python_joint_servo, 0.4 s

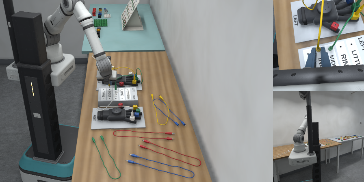R joints 120 42 106 31 60 -153, -75 -434 91, 57 9 -82, 18 -98 2, 11. Torso joints 503. Base. Camera -1698 -1009 1051, 84 21 -51, 25 -97 1
arm.servo_j([2.095, 0.726, 1.854, 0.547, 1.046, -2.674])
arm.gripper.move(0.011)
torso.move(0.503)
base.move(0.000, 0.000, 0.000)

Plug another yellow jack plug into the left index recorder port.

arm.servo_j([2.095, 0.735, 1.852, 0.548, 1.040, -2.677])
arm.gripper.move(0.000)
